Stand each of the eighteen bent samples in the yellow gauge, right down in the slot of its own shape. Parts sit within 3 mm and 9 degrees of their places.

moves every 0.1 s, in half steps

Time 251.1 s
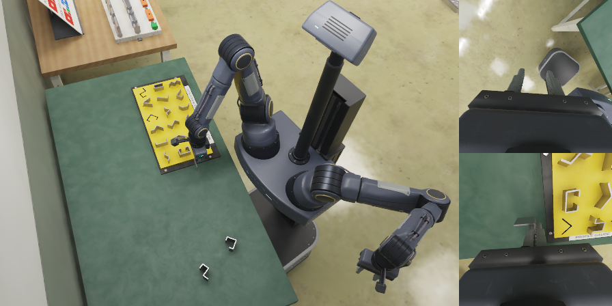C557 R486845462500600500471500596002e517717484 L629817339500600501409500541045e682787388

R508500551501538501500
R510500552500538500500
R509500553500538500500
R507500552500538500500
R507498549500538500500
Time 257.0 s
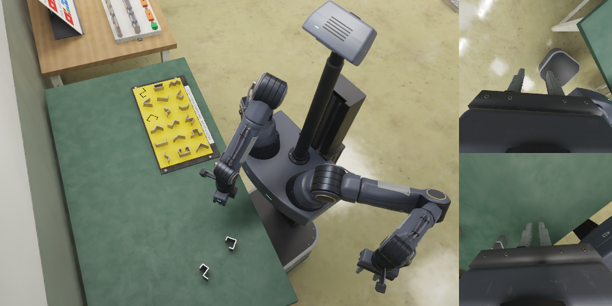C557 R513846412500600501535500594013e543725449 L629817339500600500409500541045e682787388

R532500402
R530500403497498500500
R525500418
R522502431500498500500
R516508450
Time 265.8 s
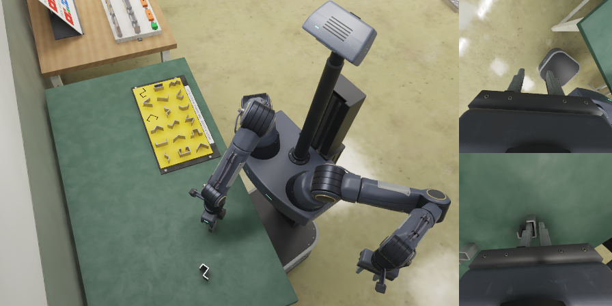C557 R503860401500600500543500590013e534738434 L629817339500600501409500541045e682786388

hold
hold
hold
R499498501
R499488501
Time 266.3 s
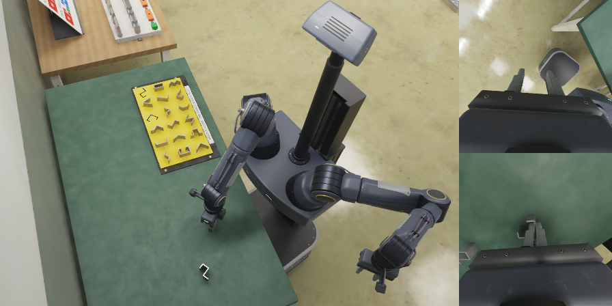C557 R503860401500600500543500590002e534738434 L629817339500600501409500541045e682786388

R499474504
R499456504
R496444507500496500500
R487444523501492501500
R475452542500486500500
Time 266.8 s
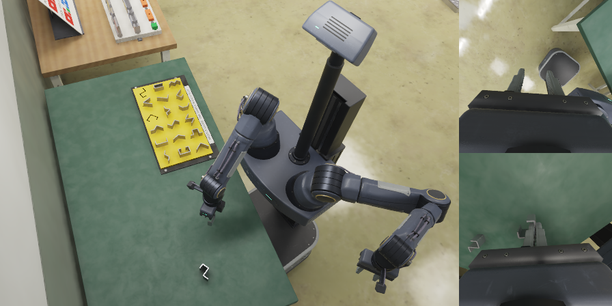C557 R501847404500600500539500592002e536731441 L629817339500600501409500541045e682786388

R461470564500476500500
R451488582500470500500
R445496591500468500500
R443498594500466500500
R444498592501466501500
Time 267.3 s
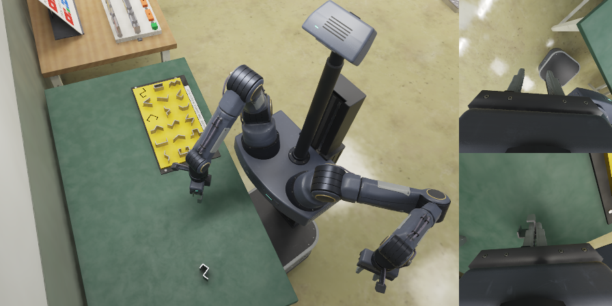C557 R489845424500600499514501599002e523724457 L629817339500600501409500541045e682786388

R443500594501466501500
R443500594500466500500
R443498594500466500500
R441498595500466500500
R444500595501466501500
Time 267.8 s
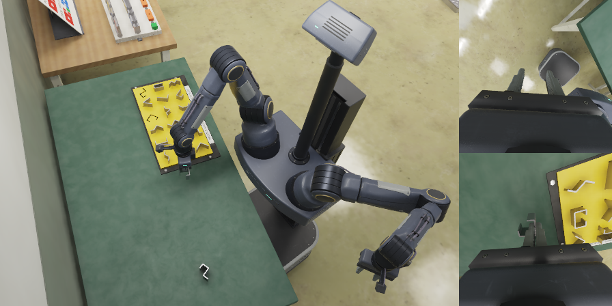C557 R473844450501600499482501598002e510721474 L629817339500600501409500541045e682787388

R444500592501466501500
R443498594500466500500
R444498592500466500500
R443500594500466500500
R441500595501466501500e474512538
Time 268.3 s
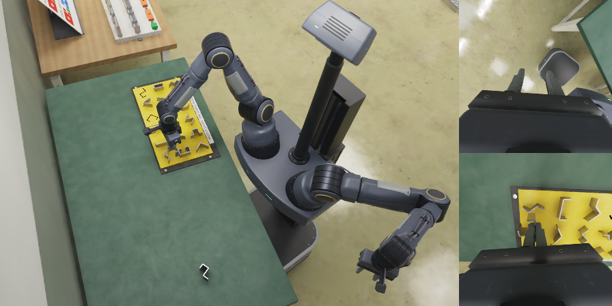C557 R458845476501600500451501587002e502723490 L629817339500600501409500541045e682787388

R443500591501466501500e476512532
R444498592500466500500e475516537
R444498592500466500500
R443498594500464500500
R443500591500466500500
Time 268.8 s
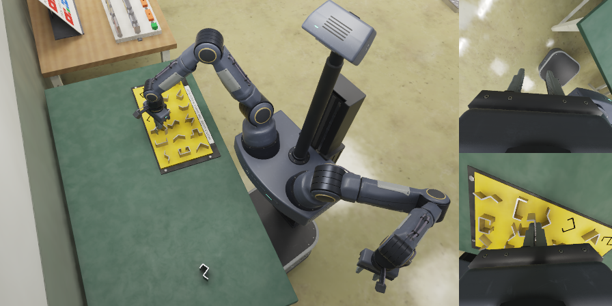C557 R441844504501600500423501564002e494728500 L629817339500600501409500541045e682787388

R445500588500468503500
R452500580500470503500
R457502572500472500500
R465508557500478500500
R475518542501484501500
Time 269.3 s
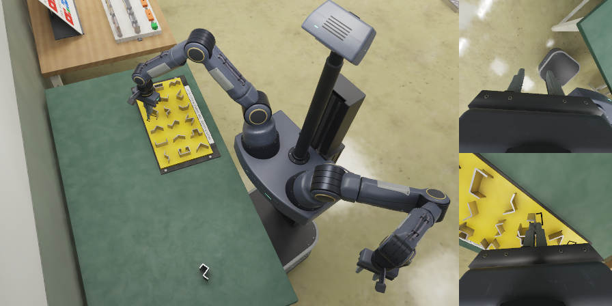C557 R430846522501600500410501545002e487735508 L629817340500600501409500541045e682787388

R483528531501490501500
R490534518500494500500
R495532509500496500500
R497522503
R500512503
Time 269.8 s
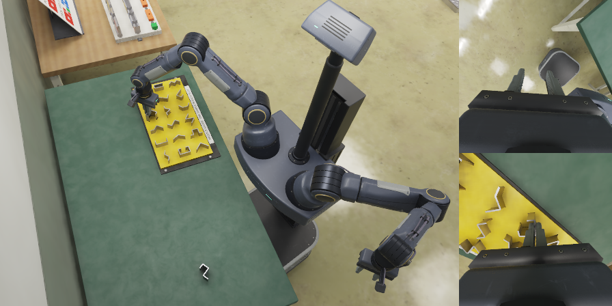C557 R427854526501600500408500539002e481741511 L628817340500600500409500541045e682787388

R501504501
hold
hold
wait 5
R501500499504500498500
R501502499
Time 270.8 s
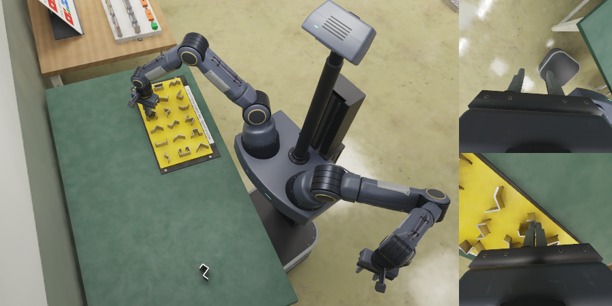C557 R427854526501600501408500539002e481741510 L629817340500600500409500541045e682787388

R501504499
R501504501501500499500
hold
R500500500500500500500
R501500501
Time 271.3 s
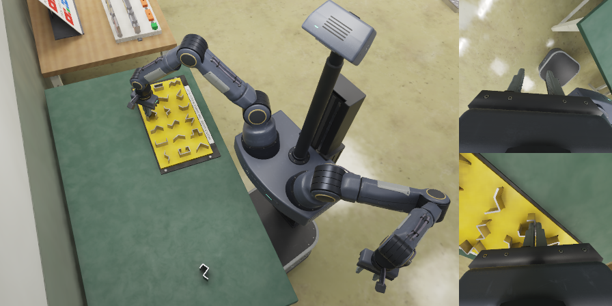C557 R427855526502600503408501539002e480742509 L629817339500600500409500541045e682787388

hold
hold
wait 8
R501498501501500499500
R503498503504500498500
hold
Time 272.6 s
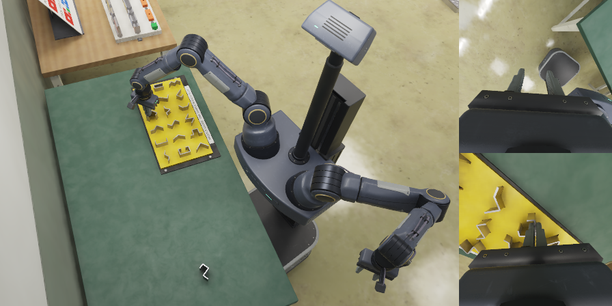C557 R427855526502600504408500539002e480742509 L629817340500600500409500541045e682787388

R501504501
R500506503
R500508503
R500508500
R501508501
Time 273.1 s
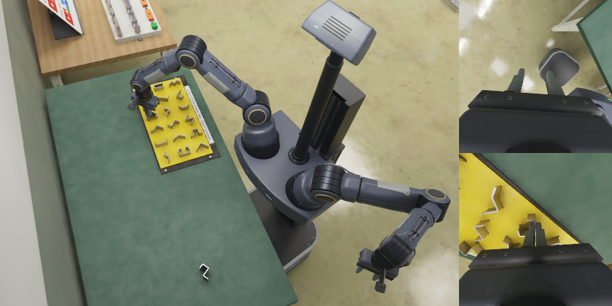C557 R427856527502600504408500539002e479743509 L629817340500600500409500541045e682787388

R501506501
hold
R500500500501500499500
hold
hold
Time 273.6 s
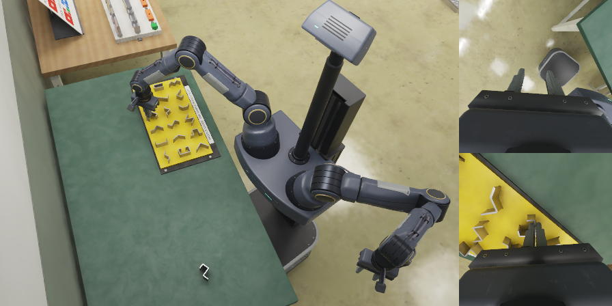C557 R427857527503600505408501539002e479743508 L629817340500600500409500541045e682787388

R501502501500500500511
hold
hold
hold
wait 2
R500492500
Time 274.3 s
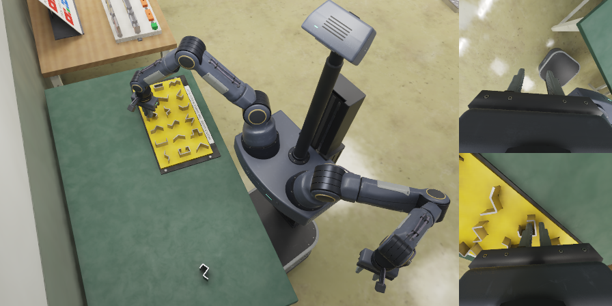C557 R427858527503600505408501539013e479743508 L629817340500600500409500541045e682787388

R501480499
R507468490
R514456472500502500500
R521456449499502501526
R531468426499502501500
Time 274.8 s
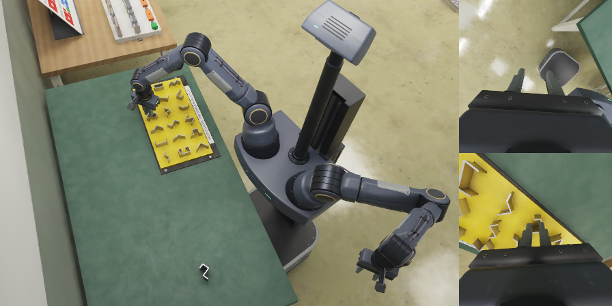C557 R429850522503600505408500540013e484737506 L628817340500600500409500541045e682787388

R538482410500504500500
R541494403
R543500401499504499500
R543500401
R544498397499502501500
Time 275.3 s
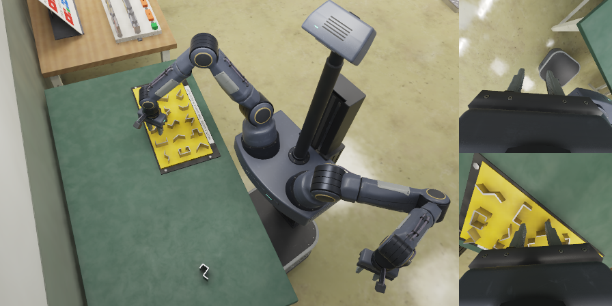C557 R441847494502600504410500543039e491730497 L629817339500600500409500541045e682787388

R544498397499504501500
R543500401
R543502399499504499500
R543500399e514496445
R543498401499504499500
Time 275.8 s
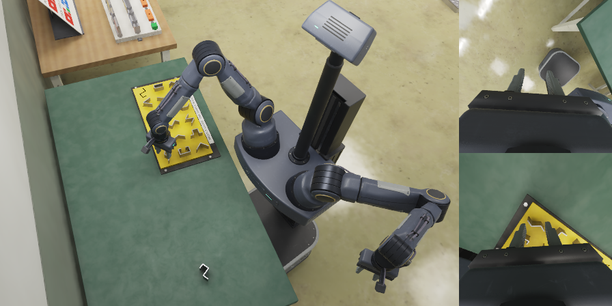C557 R452847465502600504411500546039e495727484 L629817339500600500409500541045e682787388

R543498399497504500500
R540500402
R543500399499502501500
R543500401499504501500
R543500401499504499500
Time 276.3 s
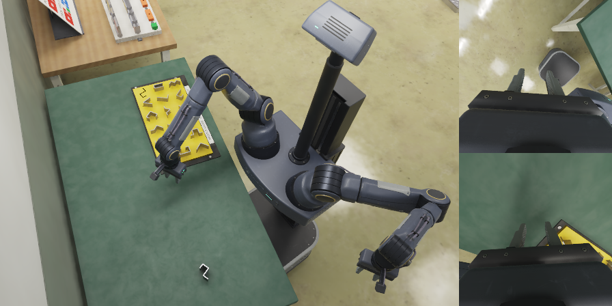C557 R463847437501600503413499549039e500728469 L629817339500600501409500541045e682787388

R543498399499504499500
R541498400
R541500400497502500500
R543500399497504500500
R541498403499504501500
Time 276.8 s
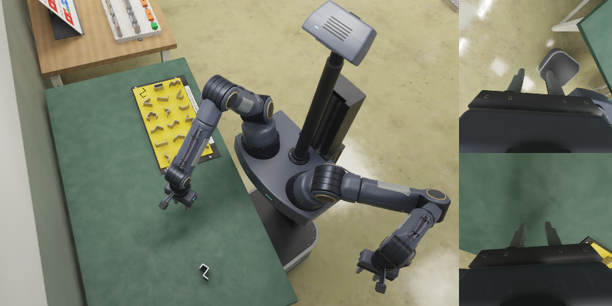C557 R473847411502600502414500551039e506733452 L629817339500600501409500541045e682787388

R543498401e534528439
R541500403497504500500e532532440
R540500402
R541498400497504500500
R543498401
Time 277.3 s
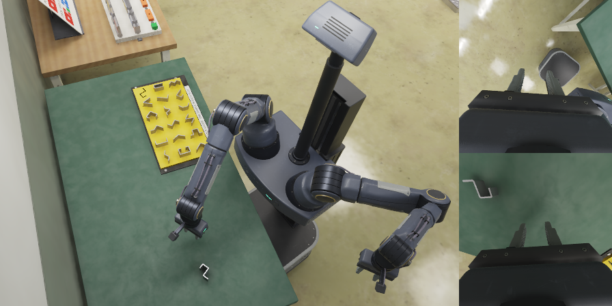C557 R484847383501600502416500554039e514742436 L629817339500600500409500541045e682787388

R540498407499502501500
R536500414499502501500
R530500428497502500500
R525502442499502499500
R518508459
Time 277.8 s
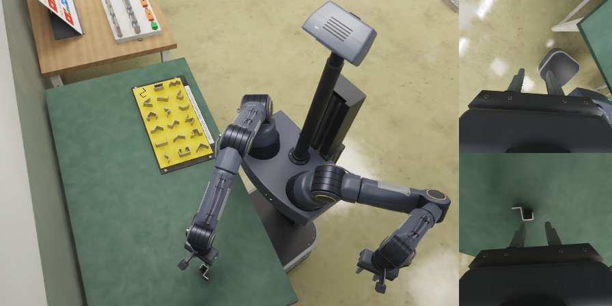C557 R494847357501600501417500556039e519756424 L629817339500600501409500541045e682787388

R511518475
R506524487497502500500
R503520494
R501514499
R501506501
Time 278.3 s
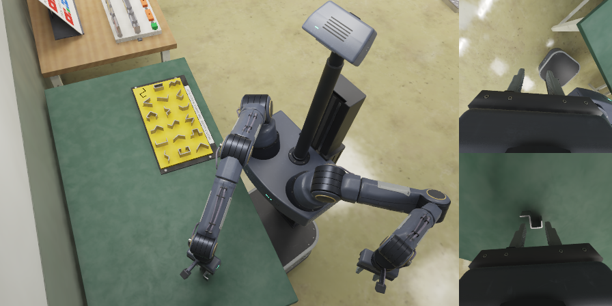C557 R496852353501600501418500557039e519762420 L629817339500600501409500541045e682786388

hold
hold
hold
hold
R500508503
R500516503
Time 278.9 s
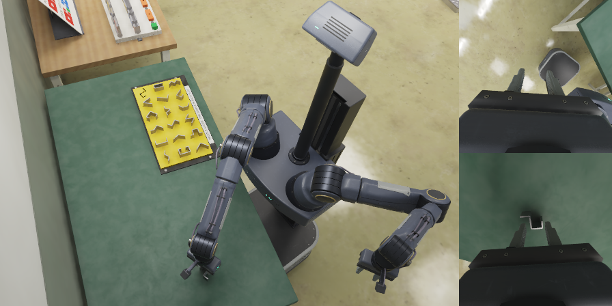C557 R496854353501600500418501557039e519762420 L629817339500600501409500541045e682787388

R500524503
R500528503
R500524503
R500514503
R500506503
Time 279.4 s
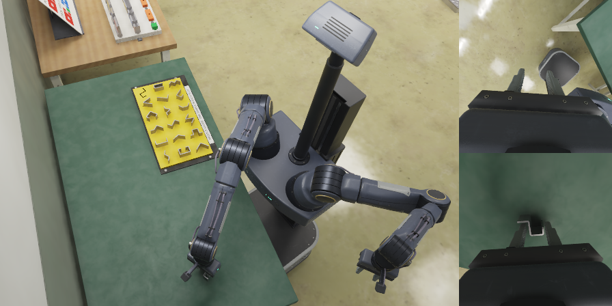C557 R496860353501600500418501557039e519766419 L629817339500600501409500541045e682787388

hold
hold
R499498501500500500461
hold
hold
hold
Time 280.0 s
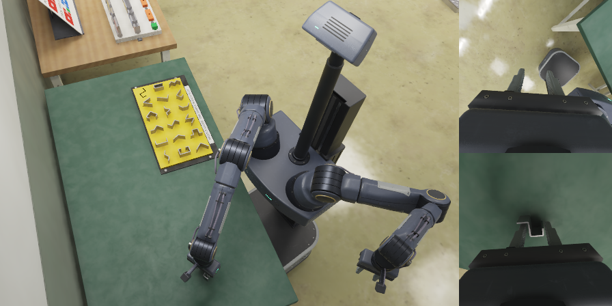C557 R496860353501600501418500557039e518766419 L629817339500600501409500541045e682787388

hold
hold
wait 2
R500486503
R502472504
R500454506
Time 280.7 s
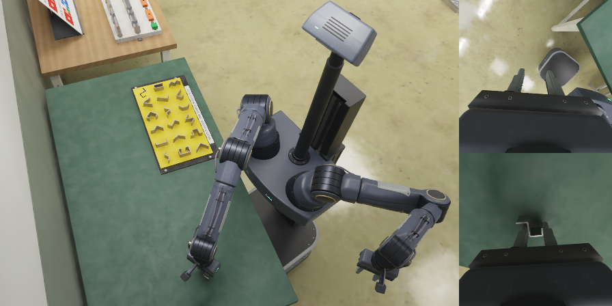C557 R496859353501600500418501557028e519764419 L629817339500600501409500541045e682787388

R498444511500502500500
R489442528500512500500
R481452551500522500500
R472468577500534500500
R463484595500544500500
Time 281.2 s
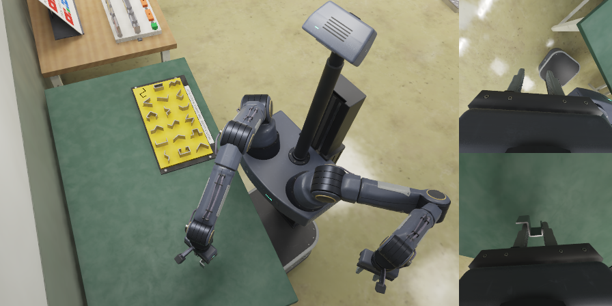C557 R492845363501600500428500570028e518750428 L629817339500600501409500541045e682786388

R460496604500548500500e500444545
R456498609501550501500
R458498610501552499500
R459498608501550499500
R458498610500550500500
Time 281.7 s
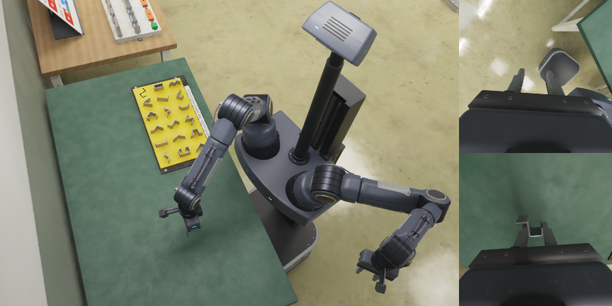C557 R482845389501600500465501594028e517736441 L629817339500600501409500541045e682787388

R456498609500550500500
R456498611500552500500
R458498610501552501500
R459498608501550501500
R458498610500550500500
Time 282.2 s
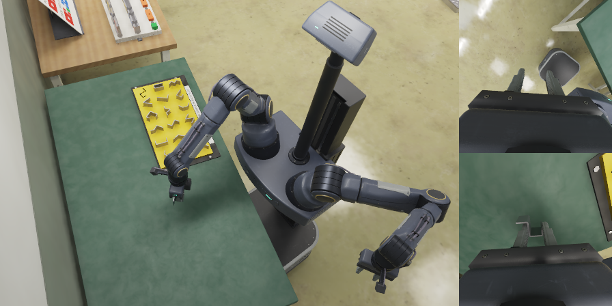C557 R470845422500600499518501598028e513729454 L629817339500600501409500541045e682787388

R456498609500550500500
R456498609501550499500e483492531
R459500608501550499500e480494528
R458500610500552500500
R456500611501550501500
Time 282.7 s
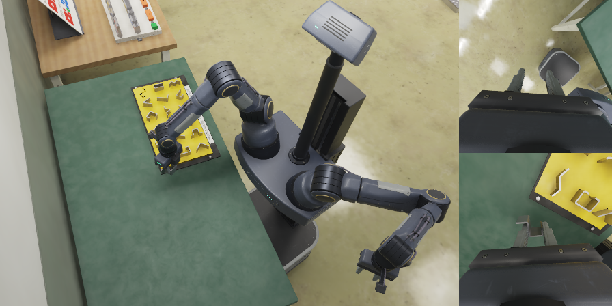C557 R458845452501600499562500578028e507726464 L629817339500600501409500541045e682787388

R456498609501550501500
R456498609500550500500
R458498607500550500500
R458500610500550500500
R456500611500552500500
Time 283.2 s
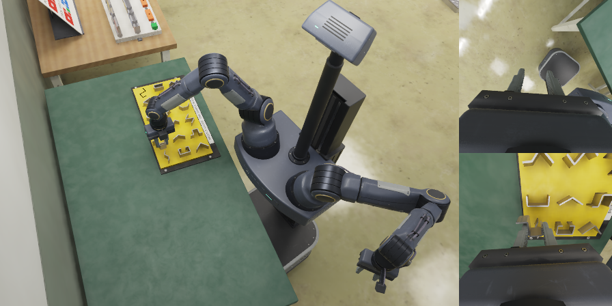C557 R447845482501600499592500540028e498728473 L629817339500600501409500541045e682787388

R456498609501550501500
R458498610501550501500
R458500607500550500500
R456500611500552500500
R456500611501552501500
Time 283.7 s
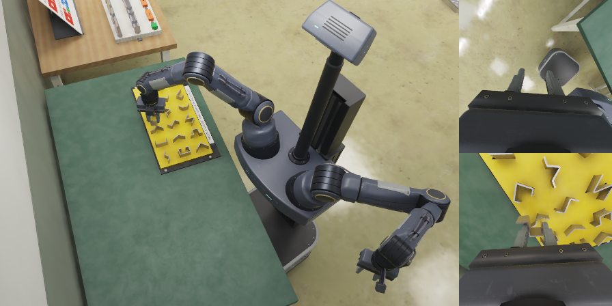C557 R436845509500600499600500497028e485735482 L629817339500600501409500541045e682787388

R458498607501550501500
R458498607500550500500e451550534
R458500607499550501500e451554539
R460500601500548503500
R463498598501546501500
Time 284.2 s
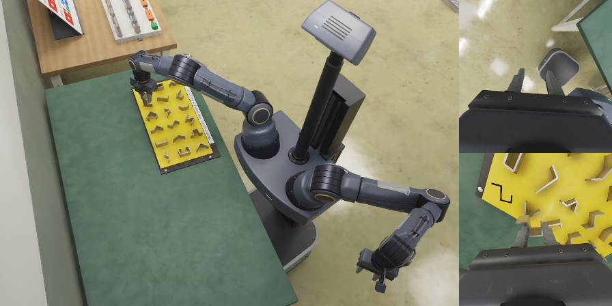C557 R425845539500600499587500451028e472749493 L628817339500600501409500541045e682787388

R469502582501538501500
R475506566501530501500
R483518549500522500500
R488528532500516500500
R493534520
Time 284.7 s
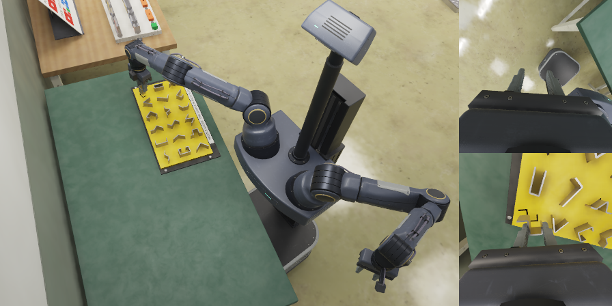C557 R418849558500600500567500426028e466762504 L628817340500600501409500541045e682787388

R496532510500504503500
R499522504
R501512501
R501504501
hold
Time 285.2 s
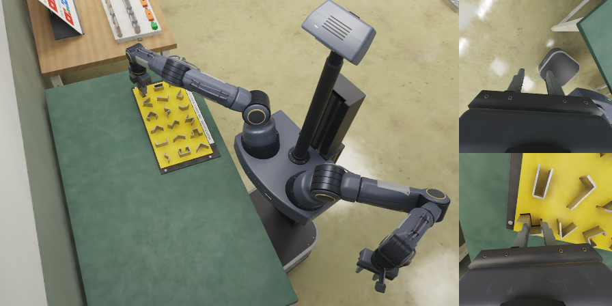C557 R417855560499600500566500425028e465765506 L628817340500600500409500541045e682787388

hold
hold
hold
hold
R501498499
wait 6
R503498500501500499500
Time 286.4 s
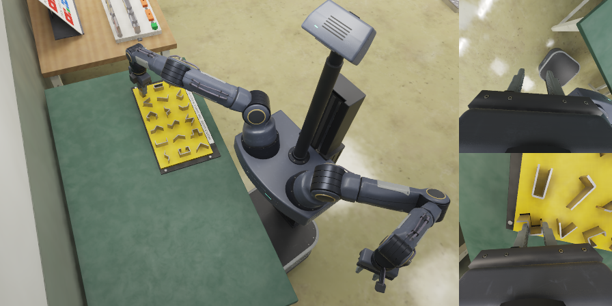C557 R417855560499600500566500425028e465765505 L628817340500600500409500541045e682787388

R503500500503500497500
R501504501
R501506501
R501508501
R501498501
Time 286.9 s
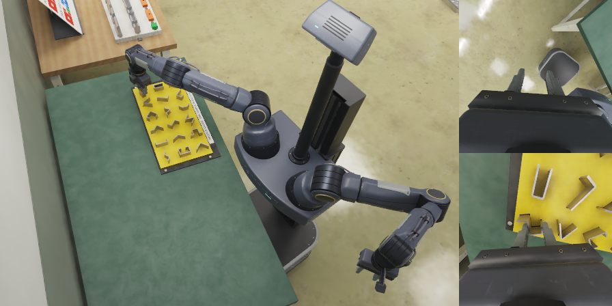C557 R417855560500600501566501425028e464766505 L629817339500600501409500541045e682786388

hold
hold
hold
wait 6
R503496500501500499500
R503498500
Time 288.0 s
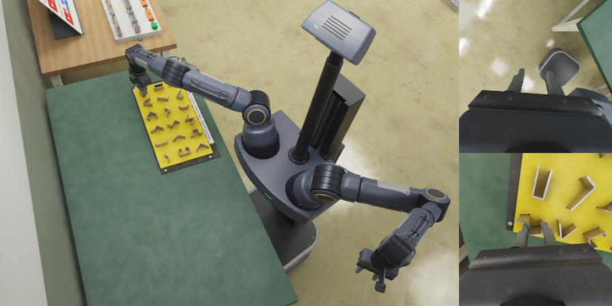C557 R417855560501600501566500425028e464766505 L628817340500600500409500541045e682787388

R500502500
R500506500
R501508501
R500510500
R500508500
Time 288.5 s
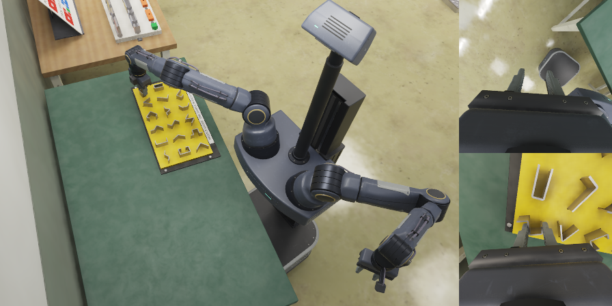C557 R417857560501600501566500425028e464767505 L628817340500600500409500541045e682787388

R500506500
hold
hold
R501500499500500500511
hold
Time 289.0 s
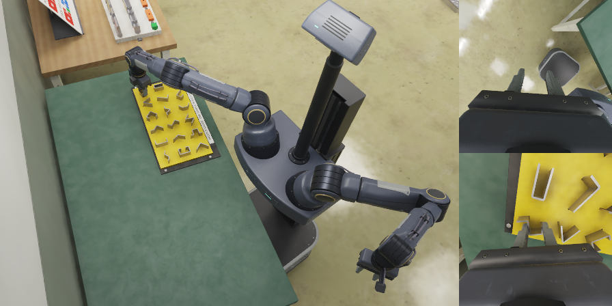C557 R417858560501600502566500425028e464768505 L629817340500600500409500541045e682787388

hold
hold
hold
R501500501
R501496501
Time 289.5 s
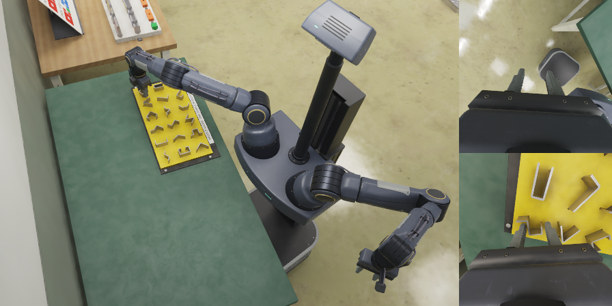C557 R417858560501600502566500425039e463768505 L628817340500600500409500541045e682787388

R501488501
R504476498
R510464495
R521452489
R534438477499500501500
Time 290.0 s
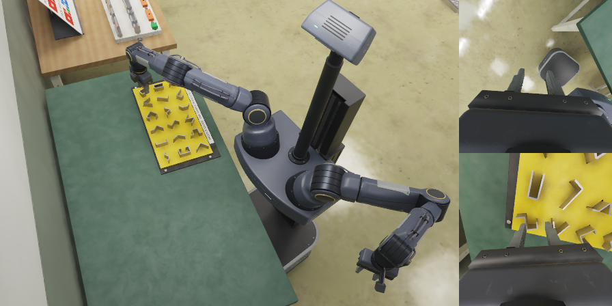C557 R420849558501600502566500425039e466761503 L628817340500600500409500541045e682787388

R546430469499500501540
R553424465499500501540
R552420466497500500540
R545420471499500499540e552436472
R538422475499500499540e548446476
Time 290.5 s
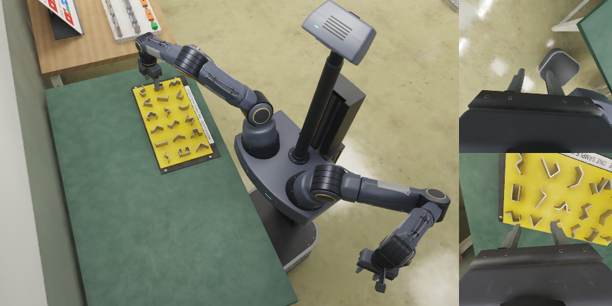C557 R433828548500600500566501425069e479741495 L629817340500600500409500541045e682787388

R530428481499500499540
R519438490500500500534
R510446495
R505460497
R503474500
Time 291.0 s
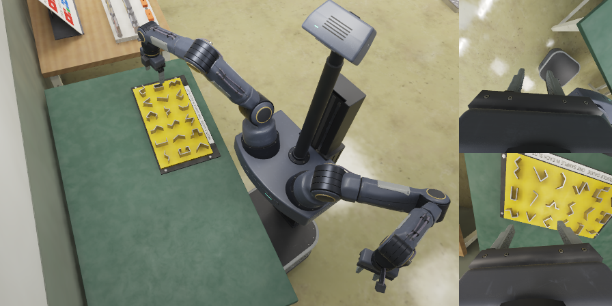C557 R437814546499600500566501425090e489732492 L629817340500600500409500541045e682786388

R500486500
hold
R501498501
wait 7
R499500501
hold
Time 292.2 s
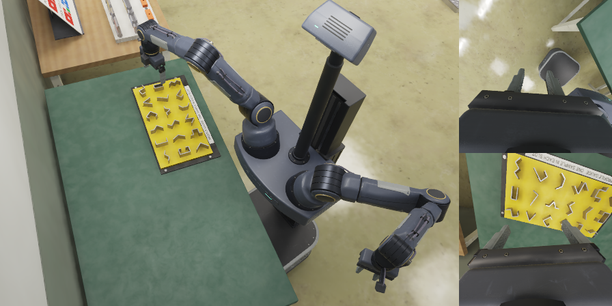C557 R436812546499600500566501425110e489731492 L629817340500600500409500541045e682787388

R501500501
hold
hold
hold
hold
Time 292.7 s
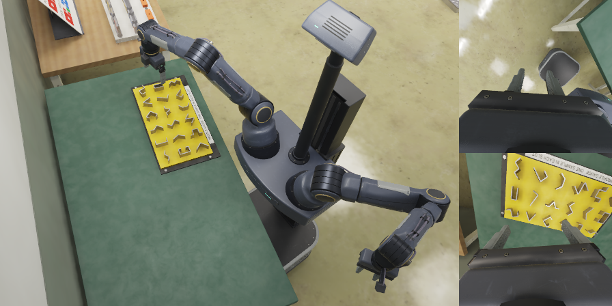C557 R437812546499600500566500425110e489731492 L629817340500600500409500541045e682787388

hold
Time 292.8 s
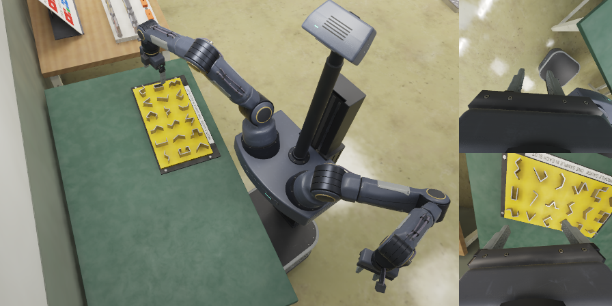C557 R437812546499600500566500425110e489731492 L629817340500600500409500541045e682787388

hold
hold
R500500500
done
